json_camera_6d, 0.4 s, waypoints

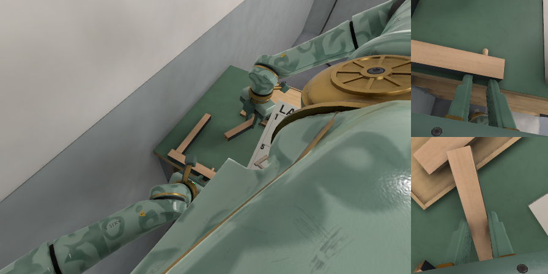R 162 -52 712, 0 58 82, 55 68 -48, 22. L -5 136 622, 36 -1 93, 84 43 -32, 20. Base. Head -52 54. Camera 604, 0 -58 -81
{"right": {"position": [0.162, -0.052, 0.712], "rotation": [0.832, -0.453, 0.319, 0.554, 0.679, -0.482], "gripper": 0.022}, "left": {"position": [-0.005, 0.136, 0.622], "rotation": [0.400, -0.902, -0.165, 0.844, 0.432, -0.316], "gripper": 0.020}, "base": [0.000, 0.000, 0.000], "head": [-0.899, 0.950]}

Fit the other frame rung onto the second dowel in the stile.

{"right": {"position": [0.103, -0.012, 0.698], "rotation": [0.569, -0.666, 0.482, 0.823, 0.464, -0.329], "gripper": 0.000}, "left": {"position": [-0.005, 0.136, 0.622], "rotation": [0.400, -0.902, -0.166, 0.844, 0.432, -0.316], "gripper": 0.020}, "base": [0.000, 0.000, 0.000], "head": [-0.899, 0.950]}
